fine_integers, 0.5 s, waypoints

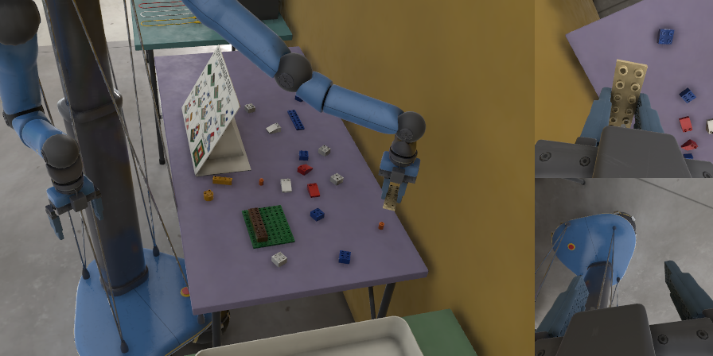R 229 -230 993, 0 0 -100, 0 -100 0, 94. L 650 463 987, 0 -1 -100, -86 -50 0, 31. Base. Camera 1223 -549 1969, -55 53 -65, 66 75 4
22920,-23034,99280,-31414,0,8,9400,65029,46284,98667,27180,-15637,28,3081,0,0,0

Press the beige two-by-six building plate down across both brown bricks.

22942,-23023,99367,-31417,0,3,9400,63795,45350,97922,27381,-15279,26,0,-10,1,2
